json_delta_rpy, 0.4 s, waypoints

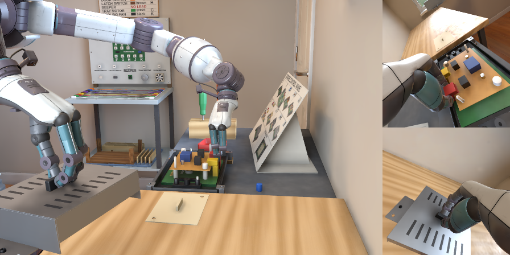R 581 -579 202, 7 -1 -100, 94 -34 7, 4, tips 21 48 153, 33 72 154, 8 73 154. L 776 71 31, 0 -1 -100, -1 100 -1, 11, tips 21 -34 153, 24 -77 155, 9 -54 91. Base. Camera 910 -1203 448, -16 95 -25, 99 16 -2

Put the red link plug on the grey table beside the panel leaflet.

{"right": {"position": {"x": -0.2, "y": 0.4, "z": 1.2}, "grip": 0.00, "thumb": {"thumb_x": 5.2, "thumb_y": 28.1, "thumb_z": -11.7}, "index": {"index_x": -3.2, "index_y": -17.8, "index_z": -7.9}, "middle": {"middle_x": -0.5, "middle_y": -12.3, "middle_z": -6.3}}, "left": {"position": {"x": -0.1, "y": 0.6, "z": 4.3}, "grip": 0.00, "thumb": {"thumb_x": 3.0, "thumb_y": -29.9, "thumb_z": -10.0}, "index": {"index_x": 4.9, "index_y": 27.5, "index_z": -11.0}, "middle": {"middle_x": 0.0, "middle_y": 0.8, "middle_z": -6.4}}}
